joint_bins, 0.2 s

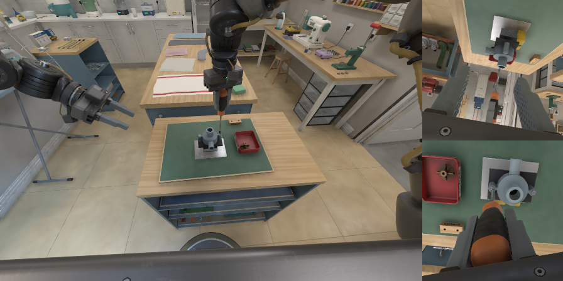R joints 134 -1 -130 86 -53 48 -25, 543 -57 269, -2 -1 -100, -37 93 0, 29. L joints 107 63 -95 108 -54 41 65, 489 257 259, 0 -75 -66, 100 1 0, 52. Torso joints 735. Base. Head -2 50. Camera 127 -3 567, 65 -3 -76, -4 -100 0

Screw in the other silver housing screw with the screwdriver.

129 127 128 129 128 127 41 0 129 128 128 128 128 128 128 121 127 128 128 128 128 128
